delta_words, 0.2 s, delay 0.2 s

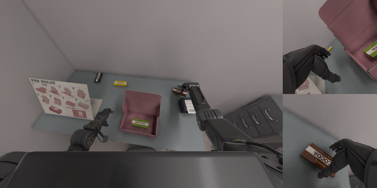R 368 696 511, -9 100 4, 39 0 92, 81, tips 13 -7 104, 18 86 105, 4 87 105, -11 87 102, -24 86 87. L -200 573 203, 6 96 27, -20 28 -94, 70, tips 12 2 104, 17 -80 106, 3 -81 106, -11 -81 102, -23 -79 90. Base. Head 0 56. Camera 736, 0 83 56, 100 0 0

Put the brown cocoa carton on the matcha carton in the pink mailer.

R right 1 down 23 close 31t499518501i500484500m500484500r500484500l500487504 L tipaway 0 open 1t500500500m500499500r500500500l500498499
